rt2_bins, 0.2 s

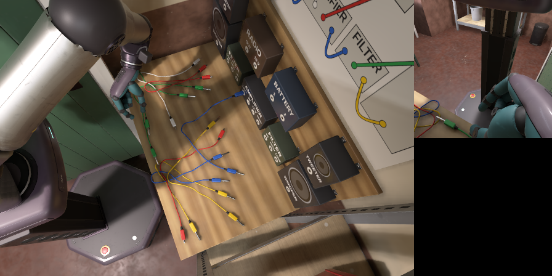R 353 131 151, 10 -56 -82, -98 -18 0, 12, tips 16 27 124, 15 65 126, 7 44 75, -10 40 66, -21 39 59. Base. Camera 404 -234 892, 15 27 -95, 92 -38 4

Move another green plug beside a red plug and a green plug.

0 130 145 104 132 128 132 223 128 128 128 128 128 128 128 128 128 128 128 128 128 128 128 128 128 128
